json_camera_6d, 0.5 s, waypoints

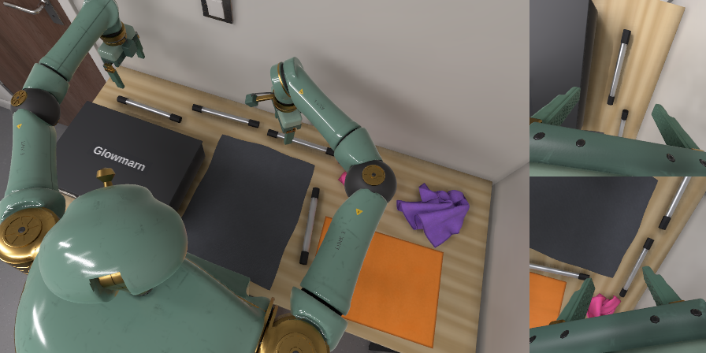R 51 -133 959, -1 38 93, -28 -89 36, 74. L -397 -317 1044, -1 41 91, 36 -85 39, 110. Base. Camera 1838, 2 -41 -91
{"right": {"position": [0.051, -0.133, 0.959], "rotation": [-0.961, 0.250, -0.117, -0.275, -0.891, 0.360], "gripper": 0.074}, "left": {"position": [-0.397, -0.317, 1.044], "rotation": [-0.934, -0.329, 0.138, 0.356, -0.850, 0.388], "gripper": 0.110}, "base": [0.000, 0.000, 0.000]}

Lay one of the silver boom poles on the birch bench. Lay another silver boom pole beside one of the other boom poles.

{"right": {"position": [0.100, -0.165, 0.981], "rotation": [-0.995, -0.097, 0.038, 0.104, -0.928, 0.356], "gripper": 0.063}, "left": {"position": [-0.396, -0.317, 1.044], "rotation": [-0.934, -0.329, 0.138, 0.356, -0.850, 0.388], "gripper": 0.110}, "base": [0.000, 0.000, 0.000]}
